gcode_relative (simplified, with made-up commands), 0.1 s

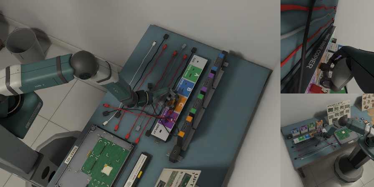R 407 -583 52, -10 -86 -49, 98 -16 9, 8, tips 16 31 106, 18 64 107, 6 44 63. Base. Camera -198 -755 1431, 39 23 -89, 38 -92 -7

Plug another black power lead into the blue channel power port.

G91 G1 X-0.3 Y0.2 Z-1.7 A-0.1 B0.0 C-0.1 S0.0
M100 (thumb) 0.0 1.2 -1.1
M100 (index) 0.8 -1.7 -1.0
